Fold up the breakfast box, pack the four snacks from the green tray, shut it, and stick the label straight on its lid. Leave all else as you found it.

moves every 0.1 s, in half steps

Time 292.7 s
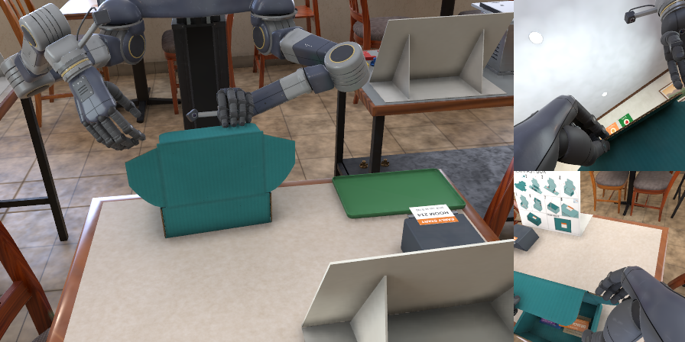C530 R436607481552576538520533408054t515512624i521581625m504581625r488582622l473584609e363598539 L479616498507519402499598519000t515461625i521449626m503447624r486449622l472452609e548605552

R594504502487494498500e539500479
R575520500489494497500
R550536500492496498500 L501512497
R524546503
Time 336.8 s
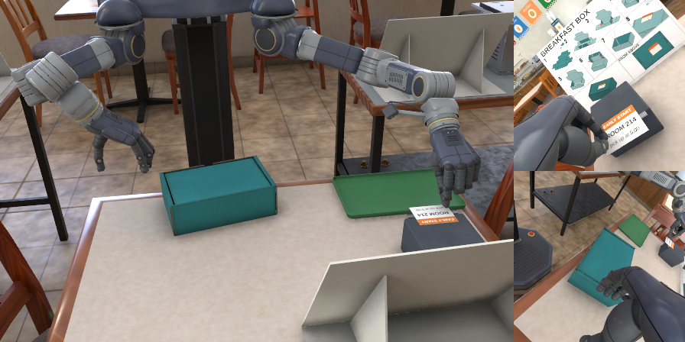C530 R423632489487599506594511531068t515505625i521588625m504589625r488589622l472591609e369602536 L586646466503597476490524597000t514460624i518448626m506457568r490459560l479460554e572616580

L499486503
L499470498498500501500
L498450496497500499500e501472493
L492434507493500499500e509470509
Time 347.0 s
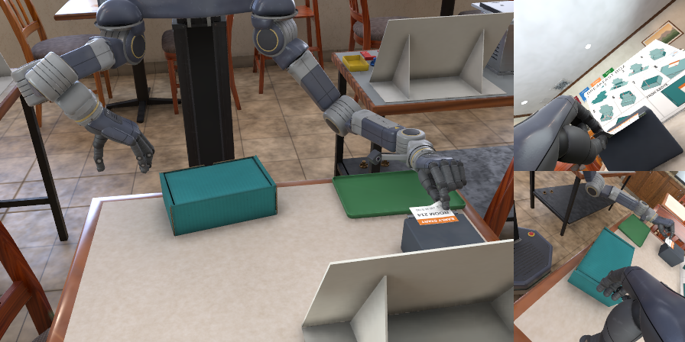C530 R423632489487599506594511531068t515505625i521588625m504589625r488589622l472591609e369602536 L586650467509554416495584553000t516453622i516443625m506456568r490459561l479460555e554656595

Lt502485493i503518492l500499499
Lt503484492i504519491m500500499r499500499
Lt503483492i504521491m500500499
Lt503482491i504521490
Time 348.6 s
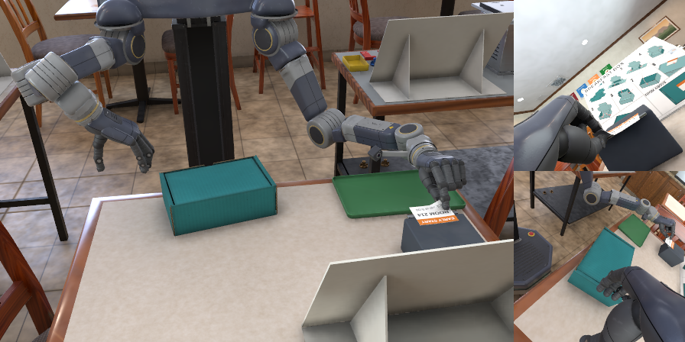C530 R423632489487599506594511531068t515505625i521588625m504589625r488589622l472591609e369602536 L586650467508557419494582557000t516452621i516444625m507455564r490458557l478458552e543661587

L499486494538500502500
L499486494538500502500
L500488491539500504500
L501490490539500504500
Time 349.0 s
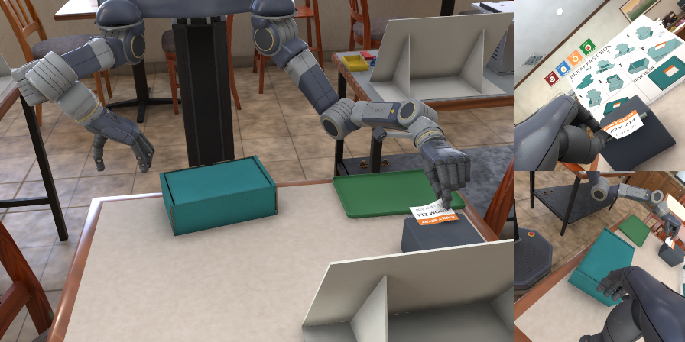C530 R423632489487599506594511531068t515505625i521588625m504589625r488589622l472591609e369602536 L586648467506578438492563577000t516452621i516444625m507455563r490457557l478458551e552652582

L500488491539500504500
L501488493539500504500
L500488491539500504500
L500488491531500504500
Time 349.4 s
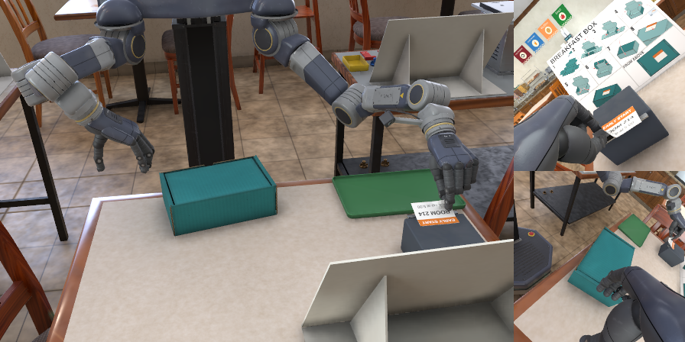C530 R423632489487599506594511531068t515505625i521588625m504589625r488589622l472591609e369602536 L586647465503594466491534594000t516452621i516444625m507455563r490457557l478458551e558638573

L499488494522500502500
L500488496
L499486494502500499500
L499486494
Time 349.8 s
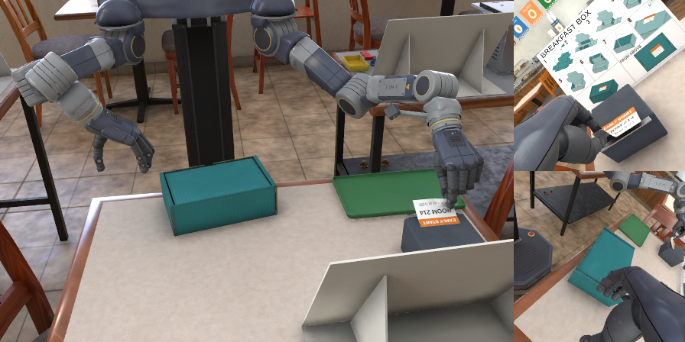C530 R423632489487599506594511531068t515505625i521588625m504589625r488589622l472591609e369602536 L586645464502597476490524597000t516452621i516444625m507455563r490457557l478458551e559630568

L499486494
L499484494500500500500
L499482494
L500482496
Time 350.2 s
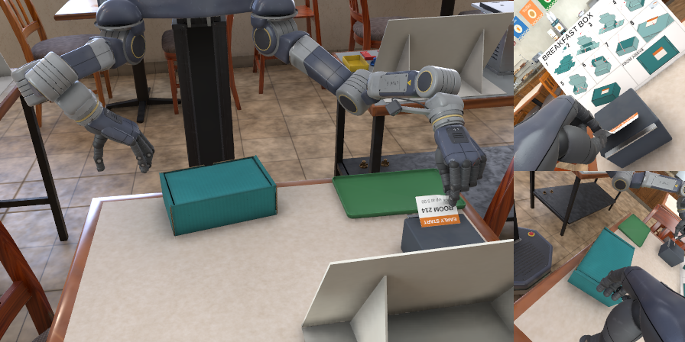C530 R423632489487599506594511531068t515505625i521588625m504589625r488589622l472591609e369602536 L586642462502597476490524597000t516452621i516444625m507455563r490457557l478458551e559627566

L500480496
L499478498
L497474499
L497470504
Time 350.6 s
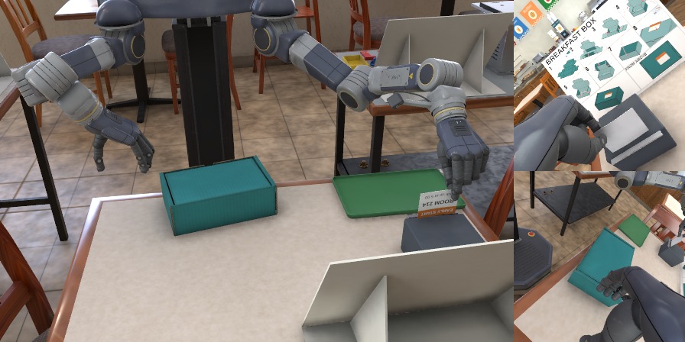C530 R423632489487599506594511531068t515505625i521588625m504589625r488589622l472591609e369602536 L586637461502597476490524597000t516452621i516444625m507455563r490457557l478458551e559624565

L499466510497500499500
L499462519493500499500
L496464527491500500500
L497474524493500499500
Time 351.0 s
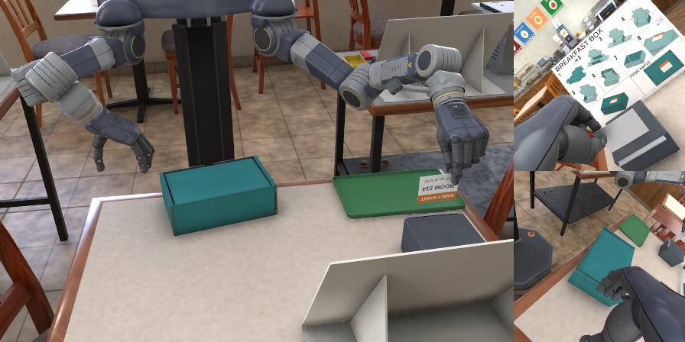C530 R423632489487599506594511531068t515505625i521588625m504589625r488589622l472591609e369602536 L586630464503596472490528595000t516452621i516444625m507455563r490457557l478458551e561624568

L498488513
hold
hold
hold
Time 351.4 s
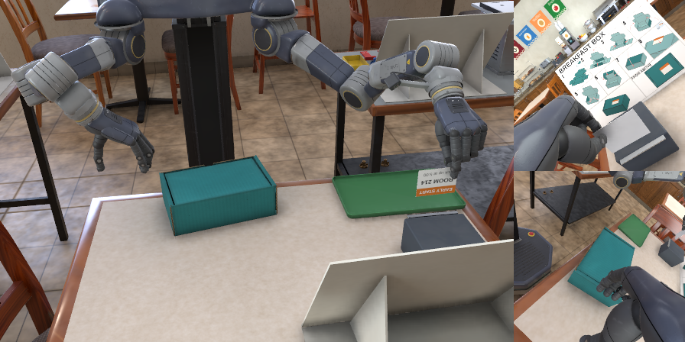C530 R423632489487599506594511531068t515505625i521588625m504589625r488589622l472591609e369602536 L586629465503596471490529595000t516452621i516444625m507455563r490457557l478458551e561625569

hold
Le516484512
Le530470522
Le531466524
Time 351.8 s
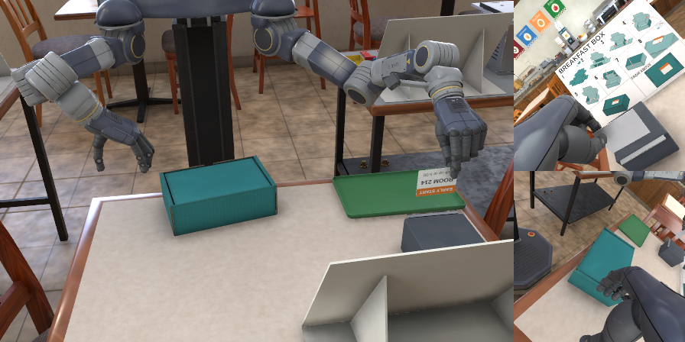C530 R423632489487599506594511531068t515505625i521588625m504589625r488589622l472591609e369602536 L586628465503596471490529595000t516452621i516444625m507455563r490457557l478458551e565622571

Le526468522
Le525462521
Le522458520
Le518458517
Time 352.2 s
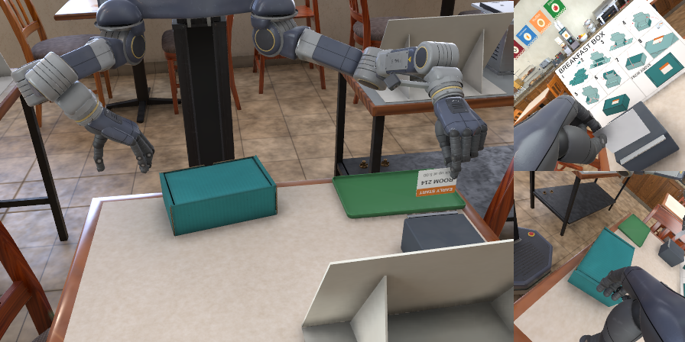C530 R423632489487599506594511531068t515505625i521588625m504589625r488589622l472591609e369602536 L586629465503596471490529595000t516452621i516444625m507455563r490457557l478458551e571614577

Le515458515
Le512456514
Le510450510
Le507454508
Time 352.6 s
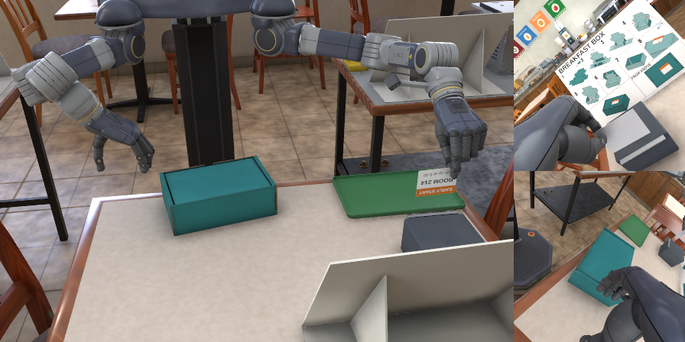C530 R423632489487599506594511531068t515505625i521588625m504589625r488589622l472591609e369602536 L586629465503596471490529595000t516452621i516444625m507455563r490457557l478458551e574604581

Re503496496 Le503454505
Le500454500
Le496452502
Le495454498
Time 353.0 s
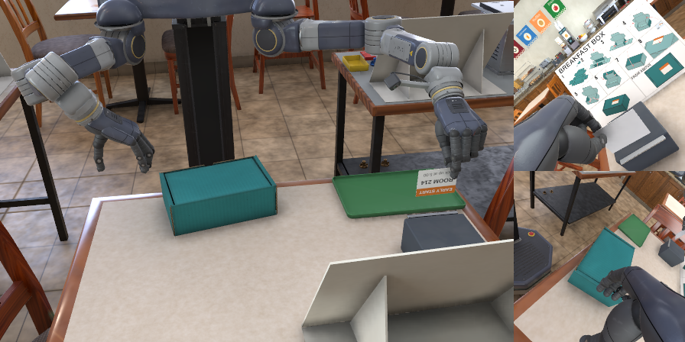C530 R423632489487599506594511531068t515505625i521588625m504589625r488589622l472591609e368602536 L586629465503596471490529595000t516452621i516444625m507455563r490457557l478458551e574593582

L497496504497500499500e496462500
L486496508488506495500e506484520
L474496514476512490500
L466496516471516488500
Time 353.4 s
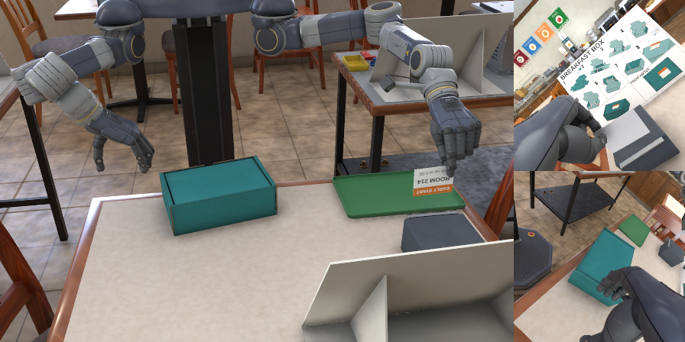C530 R423632489487599506594511531068t515505625i521588625m504589625r488589622l472591609e368602536 L584628466505593462496538592000t516452621i516444625m507455563r490457557l478458551e576589588

L466494516469516489500
L461494516466514491500
L458496516465512494500
L455494517465510498500
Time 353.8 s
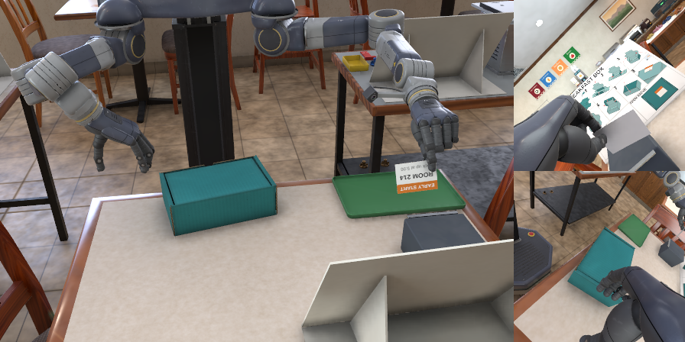C530 R423632489487599506594511531068t515505625i521588625m504589625r488589622l472591609e368602536 L576627468506580440508559580000t516452621i516444625m507455563r490457557l478458551e580597598

L454494520465508503500e506558533
L453496518466506505500
L452496517466502509500
L452496517466500514500
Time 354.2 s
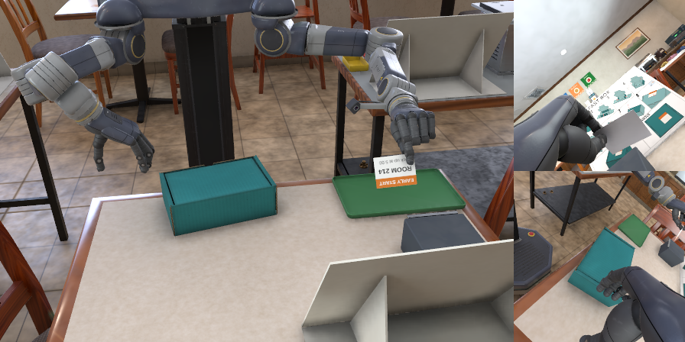C530 R423632489487599506594511531068t515505625i521588625m504589625r488589622l472591609e369602536 L567626471502564424509576564000t516452621i516444625m507455563r490457557l478458551e580612605

L452496517467500515500e462646514
L455496517469498519500e447642508
L455496517473494521500e442618502
L452494517474492523500e447588499
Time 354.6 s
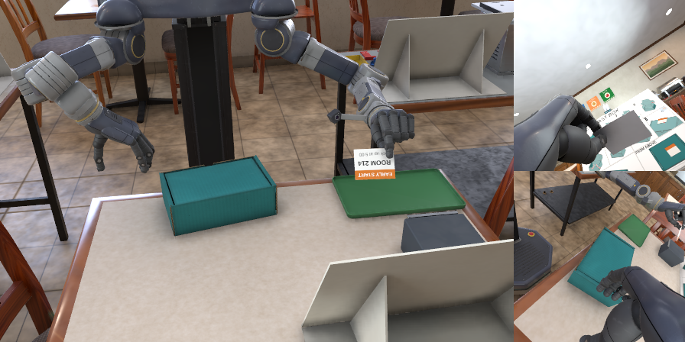C530 R423632489487599506594511531068t515505625i521588625m504589625r488589622l472591609e369602536 L558624474496544410497590544000t516452621i516444625m507455563r490457557l478458551e571640607

L449496516475492525500e452568496
L449496516478492527500
L448498517479492529500
L443496517482490530500
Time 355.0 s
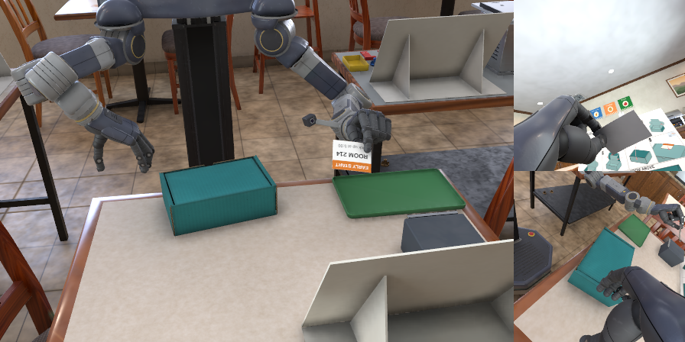C530 R423632489487599506594511531068t515505625i521588625m504589625r488589622l472591609e369602536 L545623478495525403474593526000t516452621i516444625m507455563r490457557l478458551e560654607

L440496519487488530500e449544485
L432496521489488531500e449538482
L425496522495490532500e446536477
L418498524502492533500e448530471
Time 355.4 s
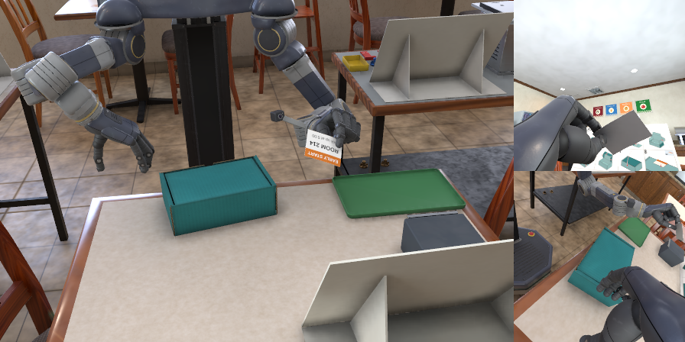C530 R423632489487599506594511531068t515505625i521588625m504589625r488589622l472591609e369602536 L533622481498517401453587516000t516452621i516444625m507455563r490457557l478458551e548663604

L411498525510492531500e455520463
L408498527520496525500e464510454
L406500528527502520500e473500446
L410502526532506508500e484490441
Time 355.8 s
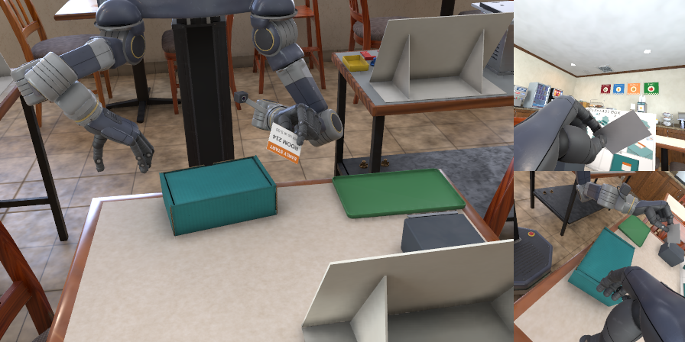C530 R422632489487599506594511531068t515505625i521588625m504589625r488589622l472591609e369602536 L511623487497530405434571524000t516452621i516444625m507455563r490457557l478458551e540666595

L418502524533508498500e490480435
L427502521531510490500e494476435
L435504519530510484500e493472436
L441502516527510479500e489470438
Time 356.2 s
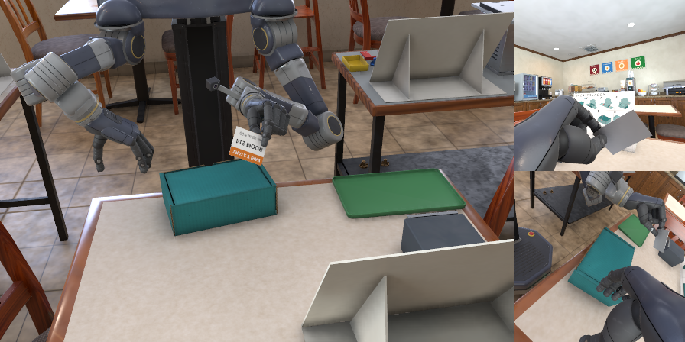C530 R422632489487599506594511531068t515505625i521588625m504589625r488589622l472591609e369602536 L494624492494552415441567545000t516452621i516444625m507455563r490457557l478458551e538661581

L444502514526510477500e486468440
L449502514525508475500e484466441
L453502514522508474500e479466443
L455504513522506474500e475466445
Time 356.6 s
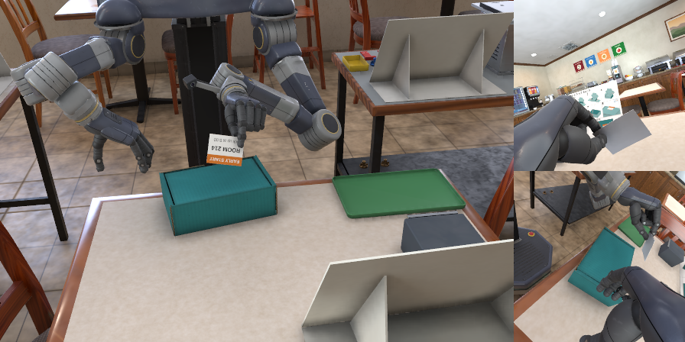C530 R422632489487599506594511531068t515505625i521588625m504589625r488589622l472591609e369602536 L483626496500567426457566561000t516452621i516444625m507455563r490457557l478458551e534654568

L454504511522506473500
L456502510522504473500
L460502510520502473500
L475502509514502483500
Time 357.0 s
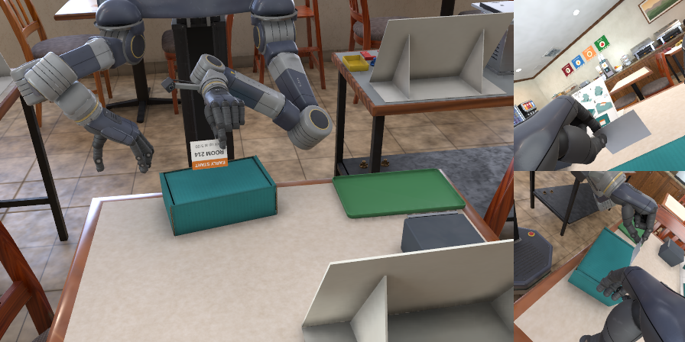C530 R422632489487599506594511531068t515505625i521588625m504589625r488589622l472591609e369602536 L474627498513577438472563573000t516452621i516444625m507455563r490457557l478458551e526647557

L493500504
hold
hold
hold
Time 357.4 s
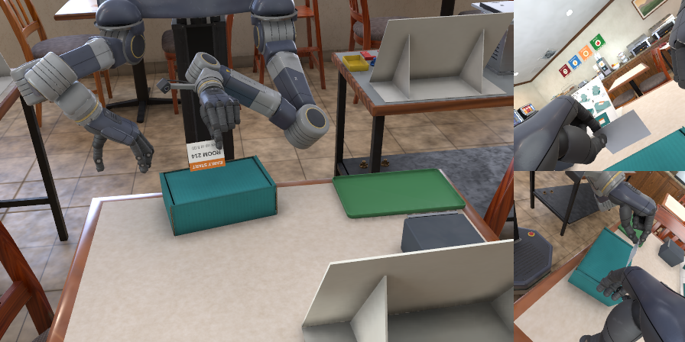C530 R422632489487599506594511531068t515505625i521588625m504589625r488589622l472591609e369602536 L473627498514579440474562574000t516452621i516444625m507455563r490457557l478458551e524646556

hold
hold
L504500503
hold
hold
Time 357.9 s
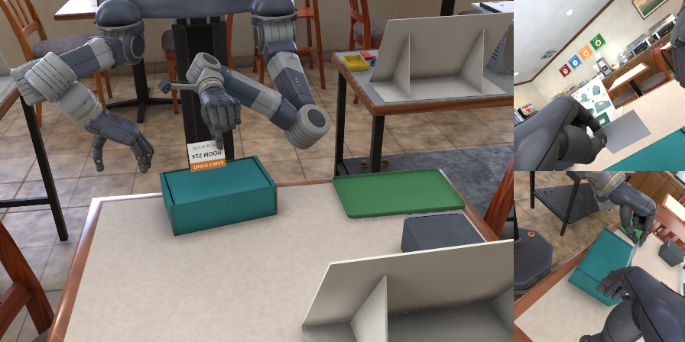C530 R422632489487599506594511531068t515505625i521588625m504589625r488589622l472591609e369602536 L473628498514579440474562574000t516452621i516444625m507455563r490457557l478458551e525646557

L499498503
hold
L501512502500498500500
L502538504500496500500
L502552504500496500500e511524524
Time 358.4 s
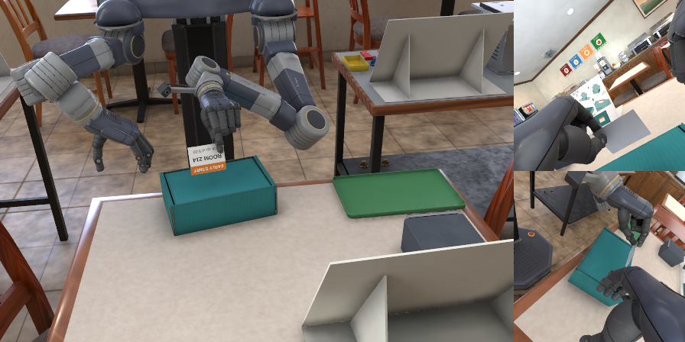C530 R422632489487599506594511531068t515505625i521588625m504589625r488589622l472591609e369602536 L473631499515579440473562574000t516452621i516444625m507455563r490457557l478458551e525648558

L502550504e510522522
L499538507500498500500e505518518
L495524516
L495514521
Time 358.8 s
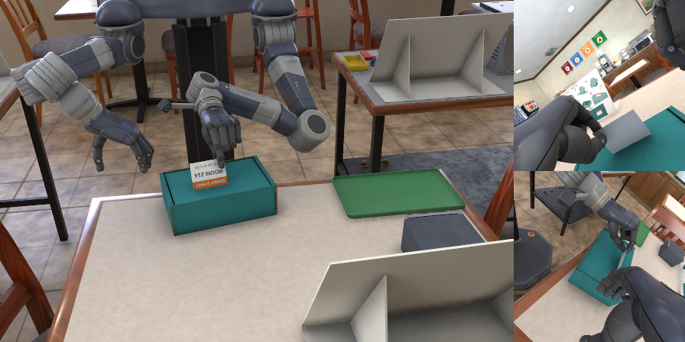C530 R422632489487599506594511531068t515505625i521588625m504589625r488589622l472591609e369602536 L473640500516578440472562573000t516452621i516444625m507455563r490457557l478458551e526652562

L495512521
L496512518
L497514515
L499512510
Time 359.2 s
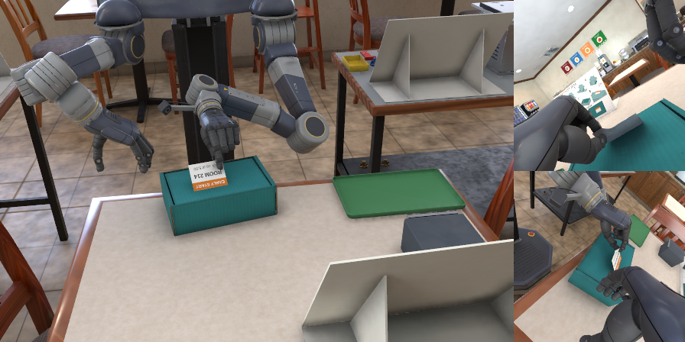C530 R422632489487599506594511531068t515505625i521588625m504589625r488589622l472591609e369602536 L472643504516579440472562574000t516452621i516444625m507455563r490457557l478458551e526654564

hold
hold
hold
R531504504495500498500 L499498503
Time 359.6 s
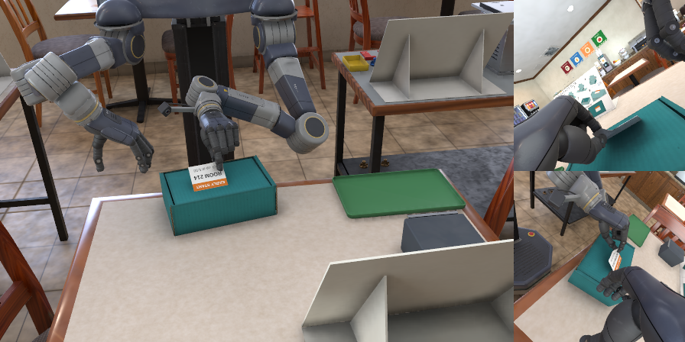C530 R422632489487599506594511531068t515505625i521588625m504589625r488589622l472591609e369602536 L472644504516579440472562574000t516452621i516444625m507455563r490457557l478458551e526655565

R564508504491500496500
R576510507489500497500 L500500504
R576510507489500497500 L500500504500502500500
R574510506488500495500
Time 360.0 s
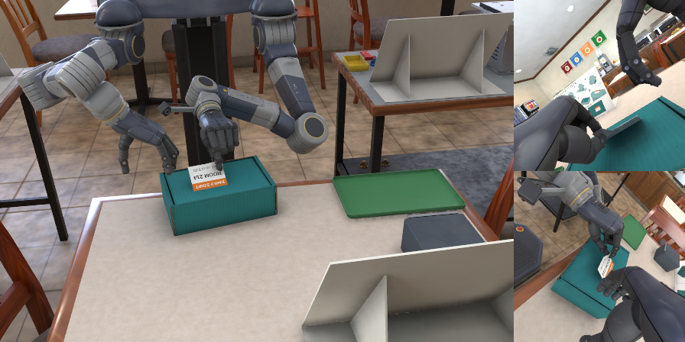C530 R437635489489599499595511531068t515505625i521588625m504589625r488589622l472591609e373605534 L471644504516579440473562574000t516452621i516444625m507455563r490457557l478458551e526655565

R574510506486500496500e525506491
R574512506486502496500e527504490
R569514506489500497500e527506492 L501498502
R548526504494500497500e521512493
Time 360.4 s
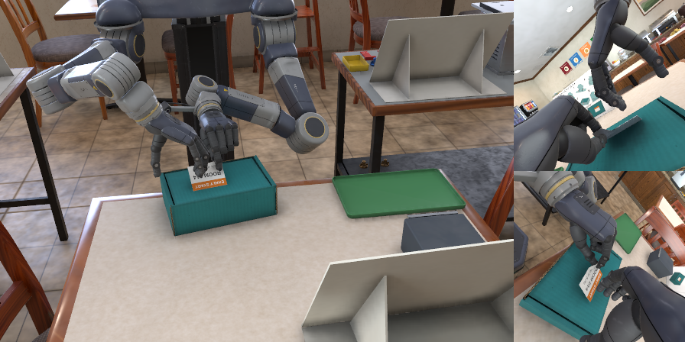C530 R453638490492599490595511529068t515505625i521588625m504589625r488589622l472591609e379606532 L471644505516579440473562574000t516452621i516444625m507455563r490457557l478458551e526655565

R525536505496500497500 Lt506472483r500500499l500500499
R508532502 L499500503
R501522502 L499502503
R499516503 L499508503
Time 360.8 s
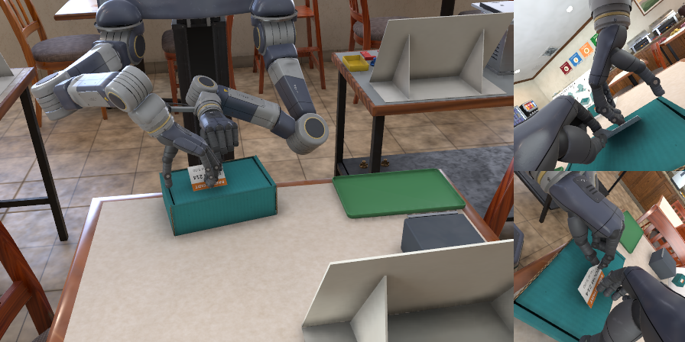C530 R456644490493599489595510529068t515505625i521588625m504589625r488589622l472591609e380610532 L471644505516579440473562574000t516452621i516444625m507455563r490457556l478458551e526655565

R501512502 L499510503
R501512502 L501508502
R501512502 L501504502
R499510503
